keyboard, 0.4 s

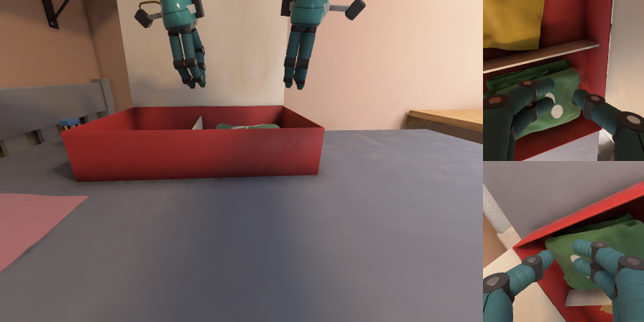R 111 4 459, -1 95 32, -35 29 -89, 20, tips 0 -19 145, 12 18 146, -12 18 146. L -92 3 485, 16 95 28, 12 -30 95, 20, tips 0 19 146, 12 -18 147, -12 -18 147. Base. Head 8 22. Camera 964, 0 37 93, 100 0 0

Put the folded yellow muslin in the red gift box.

L> a13 f1 k1 z10 thumb 0 5 0 index 0 -4 -1 middle 0 -4 0
